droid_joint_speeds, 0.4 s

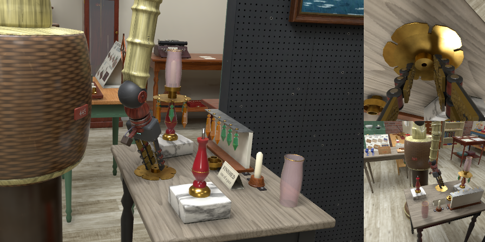R joints -45 35 80 73 -23 -35 -7, 280 337 33, 13 44 -89, -96 27 0, 31. Torso joints 473. Base. Camera 683 -865 524, -25 93 -26, 96 27 6

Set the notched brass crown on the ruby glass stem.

[0.03, -0.16, 0.00, 0.14, 0.01, 0.01, 0.01, 0.84, 0.000, 0.000, 0.000, 0.000]
